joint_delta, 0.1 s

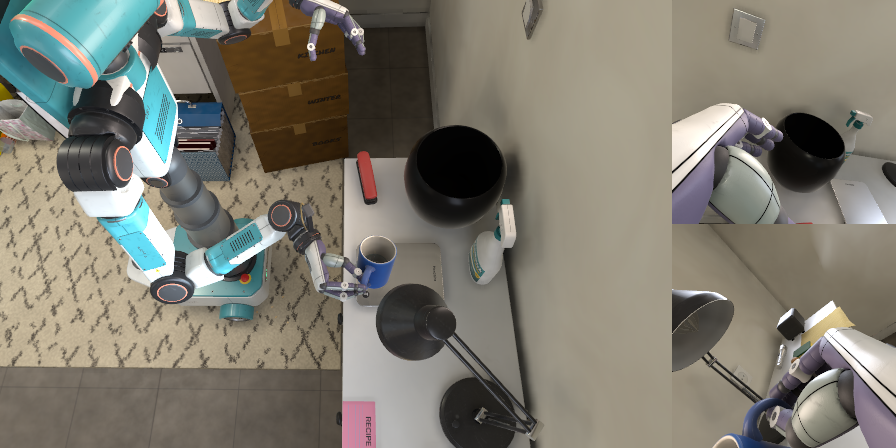R joints 4 20 -13 119 124 79 -32, 511 -352 229, 96 -25 -14, -26 -97 0, 3, tips 14 38 121, 21 55 121, 6 57 123, -13 54 119, -28 56 107. L joints 22 38 4 133 64 -79 70, 462 158 359, 13 -83 -55, -98 -19 4, 93, tips 15 10 122, 21 -103 119, 4 -105 123, -13 -106 119, -28 -101 98. Torso joints 457. Camera 507 -636 1168, -5 41 -91, 100 1 -5

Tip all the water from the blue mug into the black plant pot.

R536472470501486515471497t511529483i500494498m499483491r501497499l500499500 L499500501500501500500500
